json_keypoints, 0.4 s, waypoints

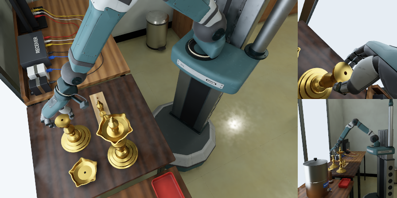R 609 -256 184, -1 -3 -100, 91 -41 0, 51, tips 15 13 125, 21 79 125, 4 79 125. Base. Camera 670 217 855, -43 -35 -83, -64 77 1
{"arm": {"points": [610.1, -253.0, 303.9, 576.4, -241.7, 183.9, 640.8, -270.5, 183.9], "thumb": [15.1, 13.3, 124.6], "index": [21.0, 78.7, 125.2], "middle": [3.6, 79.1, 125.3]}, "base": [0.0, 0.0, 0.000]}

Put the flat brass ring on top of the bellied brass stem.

{"arm": {"points": [610.0, -253.1, 295.3, 583.1, -244.7, 175.3, 633.9, -267.6, 175.3], "thumb": [16.0, 30.3, 122.6], "index": [20.4, 68.2, 123.6], "middle": [4.0, 73.1, 124.2]}}
